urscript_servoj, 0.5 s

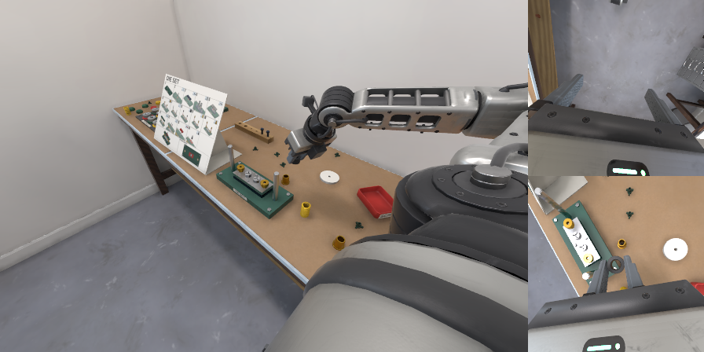R joints 75 106 -81 128 -113 62 48, 359 -461 941, 47 -17 -86, -33 -94 1, 28. L joints 134 35 -113 86 124 -97 46, 450 187 1144, 0 0 -100, 0 100 0, 110. Torso joints 382. Base. Head -46 40. Camera 99 -61 1265, 53 -55 -64, -72 -70 0
servoj([1.3023, 1.8569, -1.4089, 2.2335, -1.9650, 1.0749, 0.8402]) # right
rq_move(190) # right
servoj([2.3312, 0.6153, -1.9684, 1.5001, 2.1647, -1.6963, 0.7997]) # left
rq_move(0) # left
set_torso([0.382])
set_base([0.000, 0.000, 0.0000])
set_head([-0.8000, 0.7003])

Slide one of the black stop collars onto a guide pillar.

servoj([1.2887, 1.6734, -1.3550, 2.3549, -2.0784, 1.2766, 1.1707]) # right
rq_move(255) # right
servoj([2.3313, 0.6161, -1.9684, 1.5012, 2.1648, -1.6957, 0.8000]) # left
set_head([-0.7989, 0.6999])
